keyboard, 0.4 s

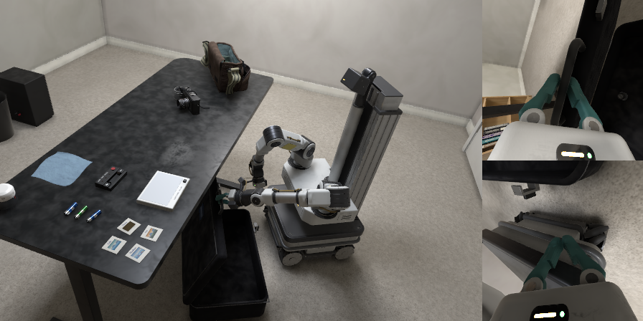R 251 1363 1457, 20 86 -46, -35 50 79, 0. L 19 1086 1127, -83 46 32, 51 86 8, 8. Camera 1578, 6 61 79, 99 -10 0

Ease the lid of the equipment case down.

L> d82 f47 w12 i3 e4 l3
